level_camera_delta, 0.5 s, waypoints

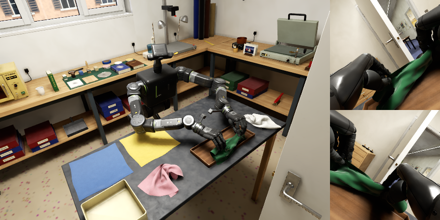R 255 755 782, 52 76 -39, 55 -64 -53, 5, tips 8 29 125, 18 45 124, 5 53 127, -13 47 122, -27 49 109. L 367 750 866, 21 76 -61, -34 64 69, 0, tips 17 -35 125, 24 -51 126, 3 -47 126, -13 -47 122, -27 -49 110. Base. Camera 823, -4 54 84, 100 8 0

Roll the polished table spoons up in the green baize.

R488514516529499521495t509526492i502491496m500490495r500500500l500500500 L488516516529500521500t500475490i495514494m501505496 B500500500
